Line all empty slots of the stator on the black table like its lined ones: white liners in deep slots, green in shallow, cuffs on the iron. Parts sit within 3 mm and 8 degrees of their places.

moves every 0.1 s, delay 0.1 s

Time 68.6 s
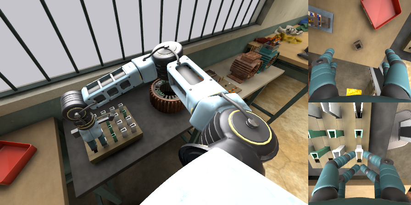C546 R444625311500600500554500416013t519484631i519514632m481508631r481493631e512551341 L365577249500600500566500575112t519566631i519434631m481434631r481566631e393534178 E451546

Rt500508497i500486495m500490495r500510495
R501498500t500511496i500484493m500487493r500513493
R501490500
R501478500r500513493
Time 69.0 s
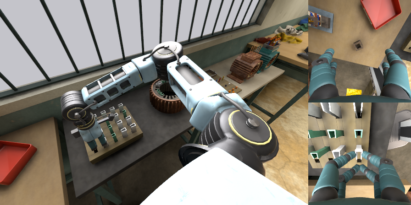C546 R444625311500600500554500416010t519486631i519512631m481506630r481495630e512551341 L365577249500600500566500575112t519566631i519434631m481434631r481566631e393534178 E451546

R501458500i500485493
R501443500500499500500
R502435500500495500500
R505438502500489499500
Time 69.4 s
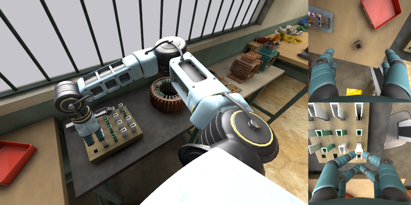C546 R443614311499600500554500416010t519486631i519512631m481506630r481495630e513547341 L365577249500600500566500575112t519566631i519434631m481434631r481566631e394534178 E451546

R512453509500479499500
R519471518500470499500
R529487530500461500500e534499508
R537495541500455500500
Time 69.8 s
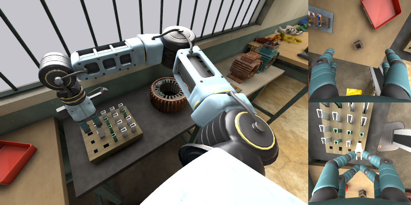C546 R446597314500600500570500428010t519486631i519512631m481506630r481495630e518541342 L365577249500600500566500575112t519566631i519434631m481434631r481566631e394534178 E451546

R547499553500452499500
R553500561500450499500
R557500568500450499500
R558500571501449499500
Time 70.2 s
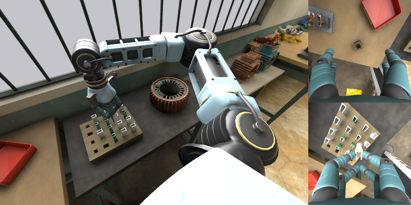C546 R460595330500600499596500474010t519486631i519512631m481506630r481495630e535544345 L365577249500600500566500575112t519566631i519434631m481434631r481566631e393534178 E451546

R559500573501449499500
R559500574501450499500
R558500576501450498500
R557500577502450498500
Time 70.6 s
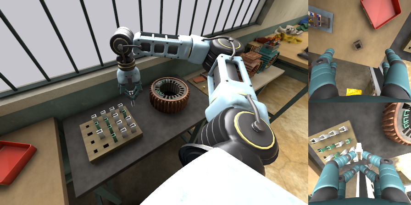C546 R481595357500600499592500538010t519486631i519512631m481506630r481495630e557549342 L365577249500600500566500575112t519566631i519434631m481434631r481566631e393534178 E451546

R556500576502449499500e518501493
R553500573502450499500
R546499564502454499500
R538500554502459499500
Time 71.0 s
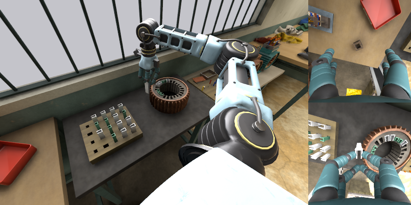C546 R497596379501600500562499578009t519486631i519512631m481506630r481495630e562550340 L365577249500600500566500575112t519566631i519434631m481434631r481566631e393534178 E451546

R528503541502468499500
R519507529502477500500
R511508517502486500500
R505507508
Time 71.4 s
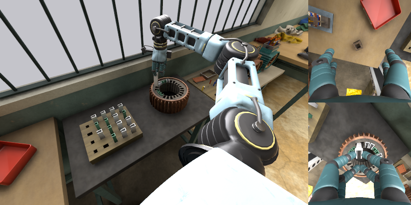C546 R508597395500600501526498597009t519486631i519512631m481506630r481495630e561550340 L365577249500600500566500575112t519566631i519434631m481434631r481566631e393534178 E451546

R502505502
hold
hold
hold
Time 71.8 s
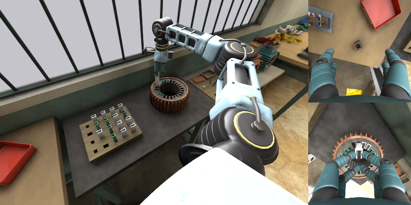C546 R509599397500600503520497598009t519486631i519512631m481506630r481495630e561551340 L365577249500600500566500575112t519566631i519434631m481434631r481566631e393534178 E451546

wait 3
R500499498
hold
R500499498
hold
R500499498
hold
hold
R502500499500500502500t500510496i500486495
R504501499499500504500
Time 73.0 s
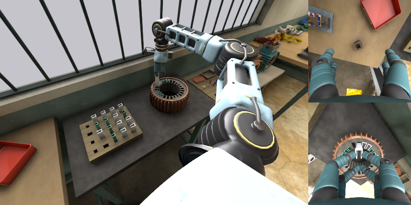C546 R509599397500600503520497598009t519486631i519512631m481506630r481495630e562551340 L365577249500600500566500575112t519566631i519434631m481434631r481566631e393534178 E451546

R504503498499500504500
R503504498
R502505498
R500505499i500485493
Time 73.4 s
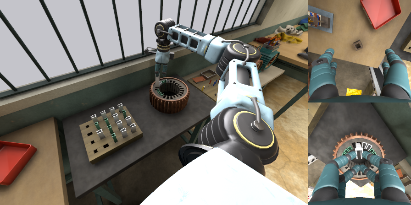C546 R510600397497600502520499598009t519487630i519512632m481506630r481495630e563551339 L365577249500600500566500575112t519566631i519434631m481434631r481566631e393534178 E451546

R500505499
R500505499
R501505499
R501504499
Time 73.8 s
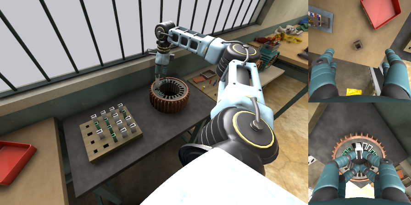C546 R510602397496600502520499598009t519487630i519512632m481506630r481495630e563552339 L365577249500600500566500575112t519566631i519434631m481434631r481566631e393534178 E451546

R501504499
hold
hold
R501500499
R501497499
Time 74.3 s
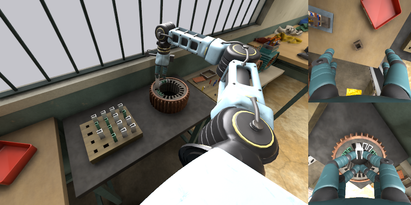C546 R510603397496600502520499598009t519487630i519512631m481506630r481495630e564552340 L365577249500600500566500575112t519566631i519434631m481434631r481566631e393534179 E451546

R500494499
R500492499
hold
hold
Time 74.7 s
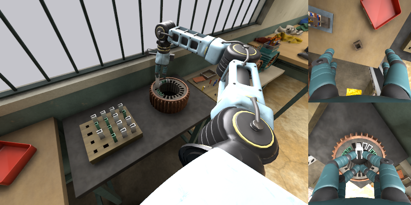C546 R510601397496600502520499598009t519487630i519512631m481506630r481495630e563552339 L365577249500600500566500575112t519566631i519434631m481434631r481566631e393534178 E451546

hold
hold
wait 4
R500499498502500500500
R500500498504500500500
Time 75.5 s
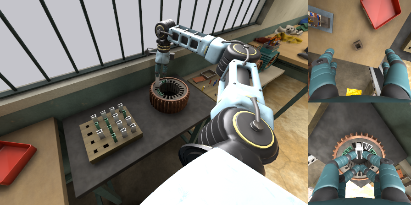C546 R510600397496600502520499598009t519487630i519512631m481506630r481495630e563551339 L365577249500600500566500575112t519566631i519434631m481434631r481566631e393534178 E451546

R500501498504500500500
R501502498
R501502498
R500502499
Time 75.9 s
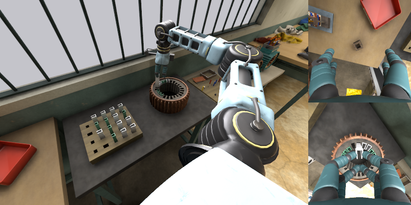C546 R509601397497600506520495598009t519487630i519512631m481506630r481495630e565552339 L365577249500600500566500575112t519566631i519434631m481434631r481566631e393534178 E451546

R500503499
R500504499
R501505499
R501504499
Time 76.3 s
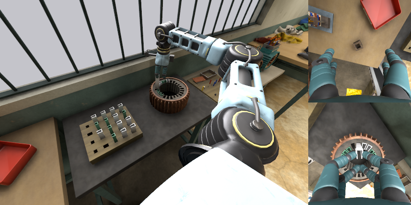C546 R509602397497600506520495598009t519487630i519512631m481506630r481495630e565552339 L365577249500600500566500575112t519566631i519434631m481434631r481566631e393534178 E451546

R501503499
hold
hold
hold
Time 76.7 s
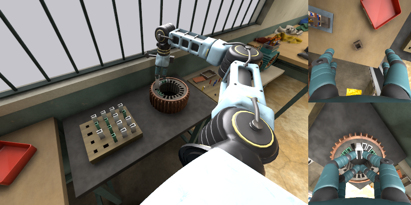C546 R510603397496600506520495598009t519487630i519512631m481506630r481495630e565552339 L365577249500600500566500575112t519566631i519434631m481434631r481566631e393534178 E451546

R500502499
R500503499
hold
hold
hold
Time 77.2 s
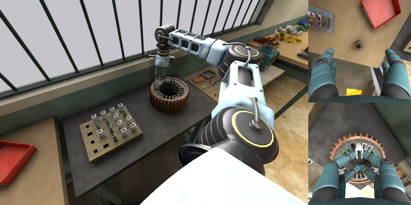C546 R510604397496600506520495598009t519487630i519512631m481506630r481495630e565552339 L365577249500600500566500575112t519566631i519434631m481434631r481566631e393534178 E451546

R500504499
R500509499
R501517499
R501524498
R501528499
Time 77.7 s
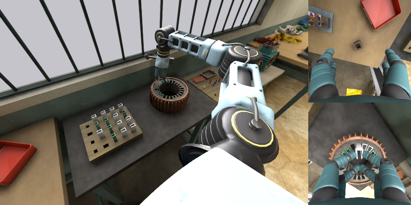C546 R509606397496600506520495598009t519487630i519512631m481506630r481495630e565553339 L365577249500600500566500575112t519566631i519434631m481434631r481566631e393534178 E451546

R501530499
R500525499
R501519499
R501511499
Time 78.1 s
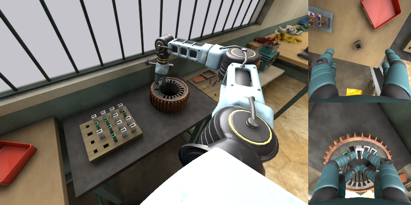C546 R509615397496600506520495598009t519487630i519512631m481506630r481495630e565554339 L365577249500600500566500575112t519566631i519434631m481434631r481566631e393534178 E451546

hold
hold
hold
hold
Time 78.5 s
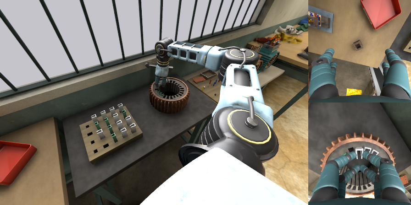C546 R510617397496600506520495598009t519487630i519512631m481506630r481495630e565555339 L365577249500600500566500575112t519566631i519434631m481434631r481566631e393534178 E451546

Rt500504499i500492497m500494497r500506497
Rt500501500i500501500m500501500r500501500
Rt500498500i500502500m500502500r500498500
Rt500496500i500504500m500504500r500496500
R500500499t500492500i500506500m500511500r500488500
Rt500493500r500488500
Rt500498500
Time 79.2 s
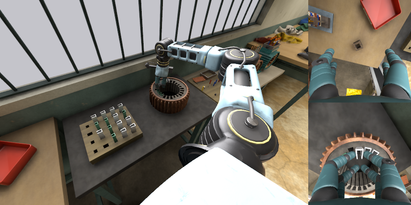C546 R510618397497600506520495598018t519482630i519517632m481511631r481490631e565555339 L365577249500600500566500575112t519566631i519434631m481434631r481566631e393534178 E451546

Ri500501499m500504500
R500494499
R500484498
R497479496497500499500t500500501
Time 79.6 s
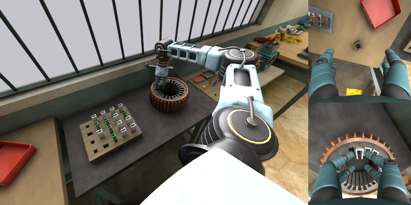C546 R509618397497600506520495598023t519480630i519520631m481519631r481481631e565555339 L365577249500600500566500575112t519566631i519434631m481434631r481566631e393534178 E451546

R493482492493500499500
R489490490489500499500
R489497490489500499500
R492504492491500499500
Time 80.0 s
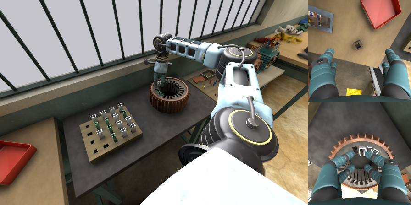C546 R508612395497600499520501598023t519480631i519520631m481519631r481481631e562554340 L365577249500600500566500575112t519566631i519434631m481434631r481566631e393534178 E451546

R496511494
R498515496
R500517498
R501514499i500501501e496500501 Le500499502
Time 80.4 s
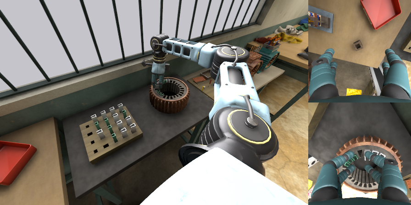C546 R505615393498600491520509598023t519480631i519519630m481519631r481481631e559554341 L365577249500600500566500575112t519566631i519434631m481434631r481566631e393534178 E451546

hold
Ri500502502
R501502499
Ri500503502
